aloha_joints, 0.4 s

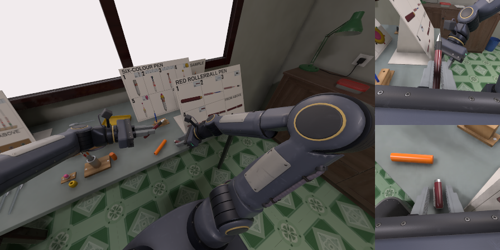R joints -66 -1 -80 129 39 32 83, 402 -192 16, 48 52 -71, 73 -68 0, 30. L joints -8 25 11 103 62 58 66, 419 -77 150, -7 -96 -26, -100 7 0, 12. Torso joints 291. Base. Camera 43 -40 527, 62 -34 -71, -48 -88 0
[-0.142, 0.438, 0.186, 1.795, 1.089, 1.008, 1.149, 0.11, -1.153, -0.022, -1.394, 2.253, 0.685, 0.551, 1.449, 0.27, 0.291, 0.000, 0.000, 0.000]

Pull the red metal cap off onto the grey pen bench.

[-0.142, 0.438, 0.184, 1.793, 1.086, 1.009, 1.152, 0.00, -1.049, -0.108, -1.236, 2.240, 0.495, 0.538, 1.641, 0.27, 0.291, 0.000, 0.000, 0.000]
